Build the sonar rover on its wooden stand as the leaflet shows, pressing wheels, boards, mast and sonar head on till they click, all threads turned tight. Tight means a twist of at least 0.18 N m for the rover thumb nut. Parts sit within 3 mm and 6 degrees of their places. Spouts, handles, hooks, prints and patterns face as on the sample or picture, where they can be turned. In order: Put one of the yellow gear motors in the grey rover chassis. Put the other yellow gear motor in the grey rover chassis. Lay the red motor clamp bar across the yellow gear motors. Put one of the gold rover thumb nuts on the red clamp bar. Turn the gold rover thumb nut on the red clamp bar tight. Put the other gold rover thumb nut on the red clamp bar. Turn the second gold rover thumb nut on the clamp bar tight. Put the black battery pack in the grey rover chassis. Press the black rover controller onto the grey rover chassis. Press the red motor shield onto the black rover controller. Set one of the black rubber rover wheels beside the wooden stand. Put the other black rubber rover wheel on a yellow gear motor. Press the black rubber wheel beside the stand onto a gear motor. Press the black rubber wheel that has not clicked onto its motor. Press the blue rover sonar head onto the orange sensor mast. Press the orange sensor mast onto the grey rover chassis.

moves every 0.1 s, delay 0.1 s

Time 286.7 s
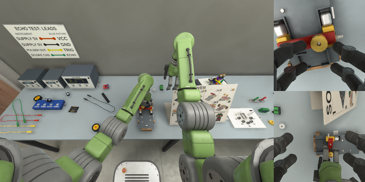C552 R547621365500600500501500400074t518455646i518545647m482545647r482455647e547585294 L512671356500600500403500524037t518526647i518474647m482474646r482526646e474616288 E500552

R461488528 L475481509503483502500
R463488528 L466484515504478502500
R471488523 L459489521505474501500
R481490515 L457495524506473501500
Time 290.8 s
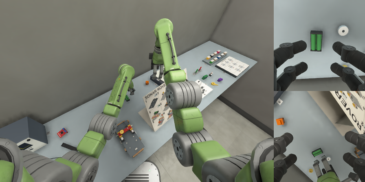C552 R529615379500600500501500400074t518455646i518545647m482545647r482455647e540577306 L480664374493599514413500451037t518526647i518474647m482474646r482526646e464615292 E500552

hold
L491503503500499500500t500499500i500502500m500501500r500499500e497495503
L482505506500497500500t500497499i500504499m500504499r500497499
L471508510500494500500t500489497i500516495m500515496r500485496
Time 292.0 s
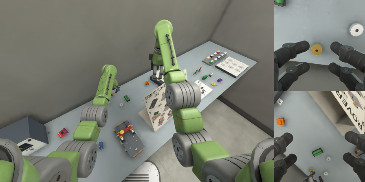C552 R530616379500600500501500400074t518455646i518545647m482545647r482455647e540578306 L447676387489599511428500430030t518523646i518478646m482477646r482523647e452612302 E500552

L497500500
hold
hold
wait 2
L501499498
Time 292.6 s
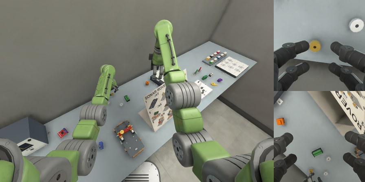C552 R529616379500600500501500400074t518455646i518545647m482545647r482455647e540578306 L446677388489599511428500430030t518523646i518477646m482477646r482523647e452612303 E500552

hold
hold
L501499499
hold
hold
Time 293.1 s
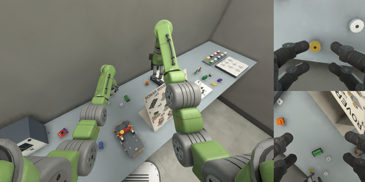C552 R529616379500600500501500400074t518455646i518545647m482545647r482455647e540578306 L447677388489599511428500430030t518523646i518477646m482477646r482523647e452612303 E500552

L499505503e500490508
L498511508500499500500
L497518511
L497524510
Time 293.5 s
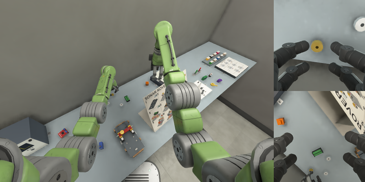C552 R530618379500600500501500400074t518455646i518545647m482545647r482455647e540579306 L446682391489599510429500430030t518523646i518477646m482477646r482523647e452610307 E500552

L497524507
L497521503
L498515500
L499509499
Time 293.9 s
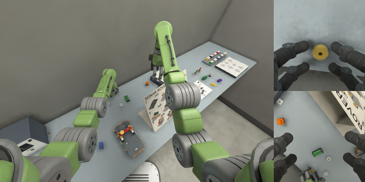C552 R530618379500600500501500400074t518455646i518545647m482545647r482455647e540579306 L445691393489599510429499430030t518523646i518477646m482477646r482523647e451608311 E500552

L500503499
hold
hold
Lt500498500i500502500m500502500r500497500
Lt500496500i500504500m500504500r500495500
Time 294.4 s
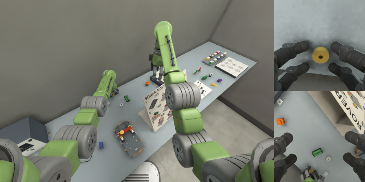C552 R529618379500600500501500400074t518455646i518545647m482545647r482455647e540579306 L445693394489599511429500430029t518523646i518478646m482477646r482522647e451608312 E500552

Lt500496500m500504500r500495500
Lt500496500i500504500m500504500r500495500
Lt500496500i500504500m500504500r500495500
Lt500496500i500504500m500504500r500495500
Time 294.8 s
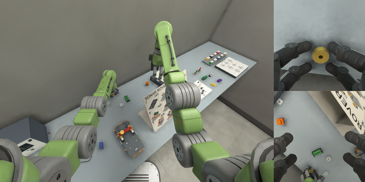C552 R529618379500600500501500400074t518455646i518545647m482545647r482455647e540579306 L445693394489599511429500430019t518517646i518482646m482482646r482516647e451608312 E500552

Lt500496500i500504500m500504500r500495500
L500499498t500496500i500504500m500504500r500495500
Lt500496500i500504500m500504500r500495499
Lt500496500i500504500m500504500r500494499
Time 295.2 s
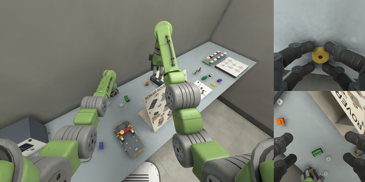C552 R529618379500600500501500400074t518455646i518545647m482545647r482455647e540579306 L445693394489599511429500430010t518513646i518487646m482487646r482510647e451608312 E500552

Lt500496500i500504500m500505500r500495500
Lt500496500i500504500m500505500r500496500
Lt500496500i500504500m500505500r500497500
Lt500496500i500504500m500505500
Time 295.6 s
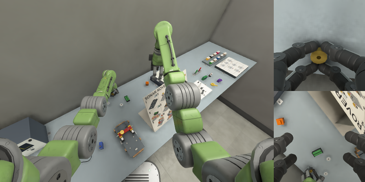C552 R529618379500600500501500400074t518455646i518545647m482545647r482455647e540579306 L445693394489599511429500430002t518508646i518491646m482491647r482506647e451608312 E500552

Lt500496500i500504500
Lt500499499i500502499m500503498r500497498
Lt500495498i500508497m500509496r500490496
Lt500493497i500511495m500512495r500487495
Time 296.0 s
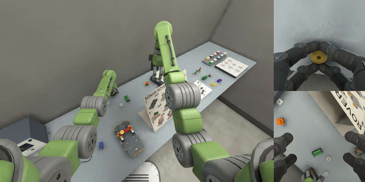C552 R529618379500600500501500400074t518455646i518545647m482545647r482455647e540579306 L445693394489599511429500430000t518506646i518493646m482493647r482506646e451608312 E500552

hold
hold
hold
L500492498
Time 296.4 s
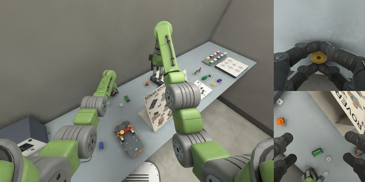C552 R529617379500600500501500400074t518455646i518545647m482545647r482455647e540579306 L445693394489599511429500430000t518505646i518494646m482493647r482505647e451608312 E500552

L501485497500499500500
L504477494501491499500
L508474488500482498500i500509496m500511495r500490495
L513472480499472496500i500510496m500512495r500489495
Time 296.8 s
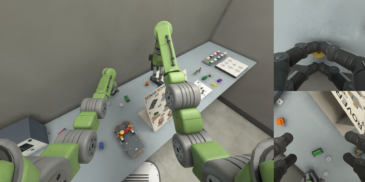C552 R530618379500600500501500400074t518455646i518545647m482545647r482455647e540579306 L446685391489599510438501422000t518505646i518494646m482493647r482505647e452609308 E500552

L516473472499464495500
L520476463499461496500e506505475
L521478457498461497500t500493497
L522481453498463497500
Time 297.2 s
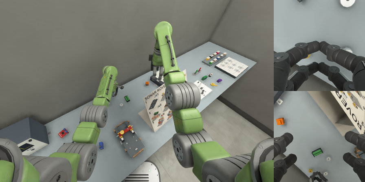C552 R530619379500600500501500400074t518455646i518545647m482545647r482455647e540580306 L453676378491600505485503401000t518505646i518494646m482493647r482505647e454612297 E500552

L522484451498464497500t500497498i500505498m500507497r500494497
L523486451497465498500i500504498m500506497r500495497
L522487451497466499500
L522489451497466499500t500497499i500504498m500505497
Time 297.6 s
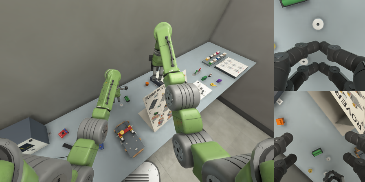C552 R529619379500600500501500400074t518455646i518545647m482545647r482455647e540580306 L463670359493600499533501406000t518506646i518493646m482493647r482506647e456611282 E500552

L522491450496465499500e502497468
L522494449496464500500r500495498e501502469
L522496449496463501500e500505469
L522499449496461501500e499507470
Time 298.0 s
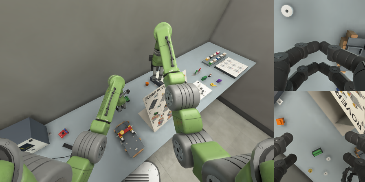C552 R529619379500600500501500400074t518455646i518545647m482545647r482455647e540580306 L471667338496600493575499434000t518506646i518493646m482493647r482505647e456612268 E500552

L522503450495461501500m500505498e498508471
L521506452495463502500e497507473
L519507455496467502500e496507475
L515507464497476502500
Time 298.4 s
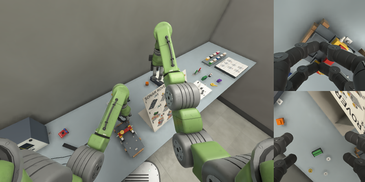C552 R529618379500600500501500400074t518455646i518545647m482545647r482455647e540580307 L480668319498599487598499479000t518506646i518493646m482493647r482505647e455614255 E500552

L510506475497485501500t500498499i500503499r500496498
L506503486498493501500m500504498
L502502494
Lt500498498i500503498
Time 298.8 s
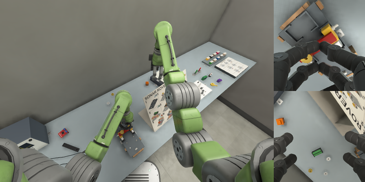C552 R529618379500600500501500400074t518455646i518545647m482545647r482455647e540579307 L483669313499599485600500492000t518506646i518493646m482493646r482506646e454614251 E500552

hold
hold
hold
L496499507501502499500t500499499i500502499m500502498r500498498
L491498518501505499500t500506501i500495501m500495500r500506500
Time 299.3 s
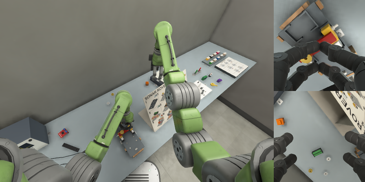C552 R529618379500600500501500400074t518455646i518545647m482545647r482455647e540579307 L483669313499599485600500492000t518506646i518493646m482493646r482505646e454614252 E500552

L484496532503510499500t500513501i500487501m500486500r500515500
L480496542504514500500t500514501i500485501m500484501r500517501
L477498548505516500500m500489500
L477501549506517500500i500495500m500495500r500506500
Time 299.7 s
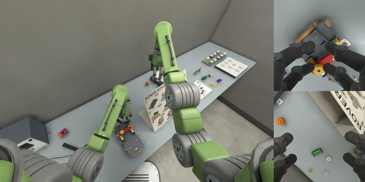C552 R529618379500600500501500400074t518455646i518545647m482545647r482455647e540579307 L476668327498599488597499477022t518520647i518481647m482480647r482519646e456615263 E500552

L477503549506518500500m500499500
L477504549506518501500
L477505549506517501500m500501500r500499500
L477507549506516501500
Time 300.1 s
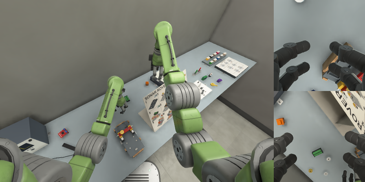C552 R529618379500600500501500400074t518455646i518545647m482545647r482455647e540579306 L466670348496600496589502454027t518522647i518479647m482477646r482523646e456618277 E500552

L477508549506516501500
L478508549506516502500t500499500m500501500r500499500
L478508549505517502500
L478508548505517502500
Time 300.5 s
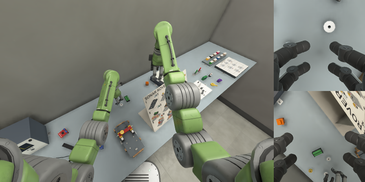C552 R529618379500600500501500400074t518455646i518545647m482545647r482455647e540579306 L457673368494600503576506436027t518521647i518479647m482478646r482522646e454617292 E500552

L479508547506516502500
L480508543506514502500
L484506534504510502500
L489504523503506502500
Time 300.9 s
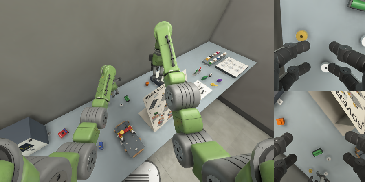C552 R529618379500600500501500400074t518455646i518545647m482545647r482455647e540579306 L449676385493599508563511423026t518521647i518479647m482479646r482521646e452613302 E500552

L495501511502503501500
L499500503
hold
hold
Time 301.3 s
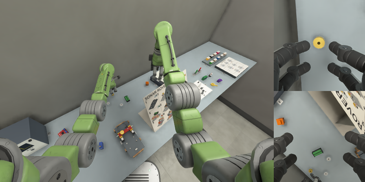C552 R529618379500600500501500400074t518455646i518545647m482545647r482455647e540579306 L446678392492599511558513420026t518521647i518479647m482479646r482521646e451610307 E500552

L501499497500507500500
L501499497499516500500
L500499496498526500500
L499499495497534500500
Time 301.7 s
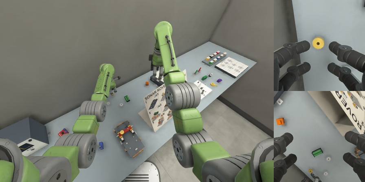C552 R529618379500600500501500400074t518455646i518545647m482545647r482455647e540579306 L446678392494599511545513412026t518521647i518479647m482479646r482521646e450611307 E500552

L498500495497539500500
L498500496497540500500
L497499499497539499500
L496499502498536499500
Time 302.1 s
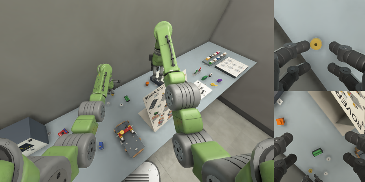C552 R530618379500600500501500400074t518455646i518545647m482545647r482455647e540579306 L446678390499600508493508401026t518521647i518479647m482479646r482521646e448611308 E500552

L496499505499528499500
L497499506500518500500
L498498504500508500500
hold
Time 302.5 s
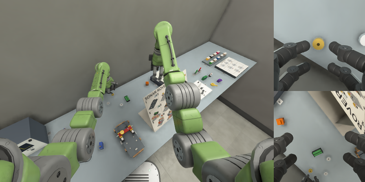C552 R530618379500600500501500400074t518455646i518545647m482545647r482455647e540579306 L444678393503600507459507409026t518521647i518479647m482479646r482521646e447607311 E500552

hold
L500498498501500500500
hold
hold
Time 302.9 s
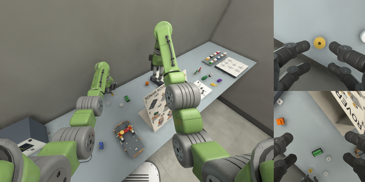C552 R530618379500600500501500400074t518455646i518545647m482545647r482455647e540579306 L444678393503600507459507409026t518521647i518479647m482479646r482521646e447608311 E500552

L500506499
L501514500
L501521500
L501524500500500500500
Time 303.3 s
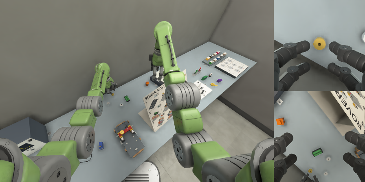C552 R530618379500600500501500400074t518455646i518545647m482545647r482455647e540579306 L444682393503600507459507409026t518521647i518479647m482479646r482521646e447607313 E500552

L501524499
L501520500
L501514499
L501508499
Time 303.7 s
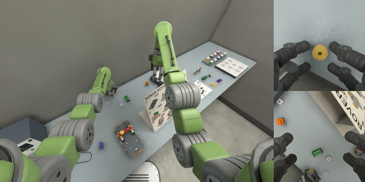C552 R530618379500600500501500400074t518455646i518545647m482545647r482455647e540579306 L444692394503600506459507409026t518521647i518479647m482479646r482521646e447604317 E500552

L500503497
L501500497
hold
hold
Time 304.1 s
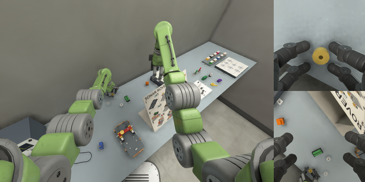C552 R529618379500600500501500400074t518455646i518545647m482545647r482455647e540579306 L444693395503600507459507409026t518520646i518479647m482479646r482521646e446602318 E500552

Lt500498500i500503500m500502500r500498500
Lt500496500i500505500m500504500r500496500
Lm500504500
Lt500496500i500505500m500504500r500496500
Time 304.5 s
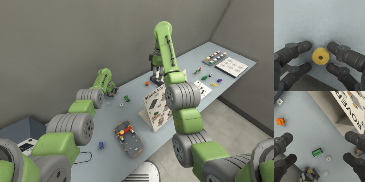C552 R530618379500600500501500400074t518455646i518545647m482545647r482455647e540579306 L444693395503600506459507409019t518517646i518482647m482482646r482518646e446602318 E500552

Lt500496500i500505500m500504500r500496500
Lt500496500i500505500m500504500
L500499497t500496500i500505500m500504500r500496500
Lt500496501i500505500m500504500r500496501
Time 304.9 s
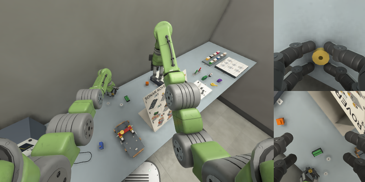C552 R530618379500600500501500400074t518455646i518545647m482545647r482455647e540579306 L444693395503600506459507409008t518512646i518488647m482486646r482514646e446602318 E500552

Lt500496501i500505500m500504500
Lt500496500i500505500m500505500r500496500
Lt500495500i500505500m500505500r500495500
Lt500495500m500505500r500495500
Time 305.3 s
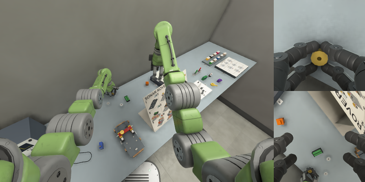C552 R530618379500600500501500400074t518455646i518545647m482545647r482455647e540579306 L444693395503600506459507409000t518507647i518493647m482491647r482509647e446602318 E500552

Lm500505500r500495500
Lt500498498i500506497m500503498r500497498
Lt500492496i500513494m500510495r500490495
Lt500488494i500518491m500515492r500485492
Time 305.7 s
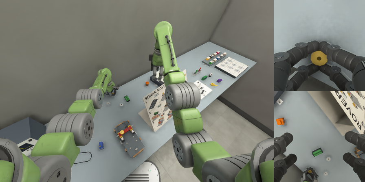C552 R530618379500600500501500400074t518455646i518545647m482545647r482455647e540579306 L444693395503600506459507409000t518506647i518493647m482493646r482507647e446602318 E500552

Lm500516493r500485493
Li500517492m500515493
hold
hold
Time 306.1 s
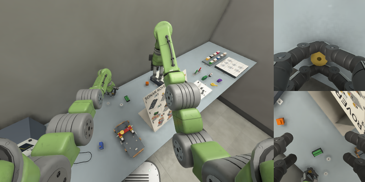C552 R530618379500600500501500400074t518455646i518545647m482545647r482455647e540579306 L444694394503600506459507409000t518503646i518497646m482497645r482504645e446602318 E500552

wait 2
L500491497
L501484496500498500500
L505478490500490500500
L510475483499480500500
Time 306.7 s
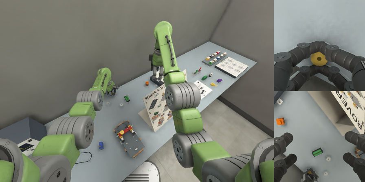C552 R530618379500600500501500400074t518455646i518545647m482545647r482455647e540579306 L444690394503600507461507408000t518503646i518497646m482497645r482503645e447607313 E500552

L515472473498473500500e509521473
L519468467498470500500
L522470461498469500500
L524472458498468499500
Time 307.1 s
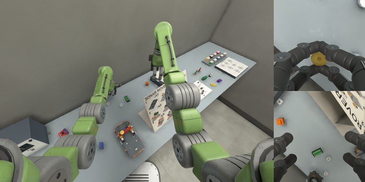C552 R530618379500600500501500400074t518455646i518545647m482545647r482455647e540580306 L451679383501600506498506400000t519503646i518497646m482497645r482504645e451616300 E500552

L525476456498469499500
L525479455498470500500
L525482453498470500500
L524485452498469500500
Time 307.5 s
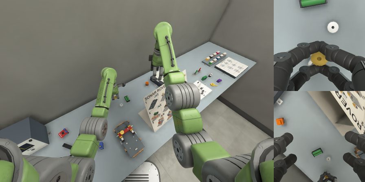C552 R529618379500600500501500400074t518455646i518545647m482545647r482455647e540580306 L459670368499600505535505406000t519503646i518497646m482497645r482504645e454618288 E500552

L524488451498469500500
L524490451499469500500
L524493450499468501500
L523497449499467501500e500497464
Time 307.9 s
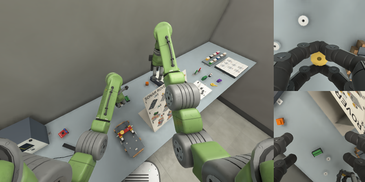C552 R529618379500600500501500400074t518455646i518545647m482545647r482455647e540580306 L470664346497600504575505434000t519503646i518497646m482497645r482504645e456616267 E500552

L522502449499466500500e498505465
L520507449499466500500e495508466
L518511451499468501500e493507468
L515513454499472501500e491504471
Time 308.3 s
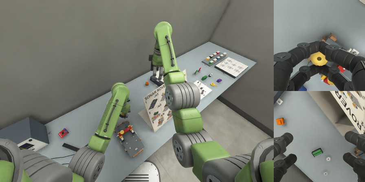C552 R529618379500600500501500400074t518455646i518545647m482545647r482455647e540579307 L478665326495600502597506475000t519503646i518497646m482497645r482504645e454618252 E500552

L511512463499479501500
L508510474500486500500
L505506487
L502503495499498500500
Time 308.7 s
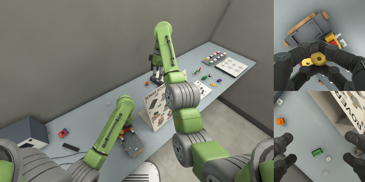C552 R529618379500600500501500400074t518455646i518545647m482545647r482455647e540579307 L483669313493600501600507501000t519503646i518496646m482497645r482504645e451618245 E500552

hold
hold
hold
hold
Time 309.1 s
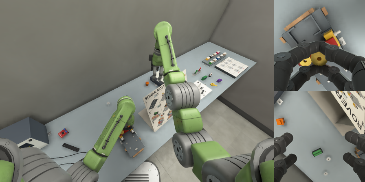C552 R529618379500600500501500400074t518455646i518545647m482545647r482455647e540579307 L483670313493600500600507501000t519503646i518497646m482497645r482504645e451618245 E500552

L499500498
hold
hold
hold
L503499498501504500500e500496500
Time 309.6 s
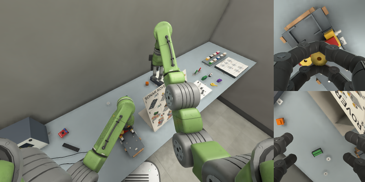C552 R529618379500600500501500400074t518455646i518545647m482545647r482455647e540579307 L483670312493600500600507501000t519503646i518496646m482497645r482504645e451618245 E500552

L506499498501507500500
L506503498
L502509498500502500500
L500509499
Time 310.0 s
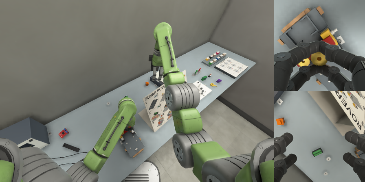C552 R529619379500600500501500400074t518455646i518545647m482545647r482455647e540580307 L484672312493600501600507495000t519503646i518496646m482497645r482504645e451619245 E500552

L500508499
hold
hold
hold
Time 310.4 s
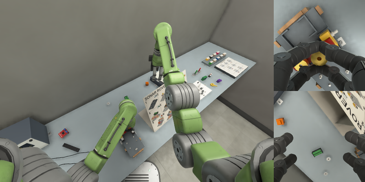C552 R529619379500600500501500400074t518455646i518545647m482545647r482455647e540580307 L484675312493600501600507495000t519503646i518496646m482497645r482504645e451620244 E500552

hold
L501502500e500496501
L501505500
L501505499
L500505499
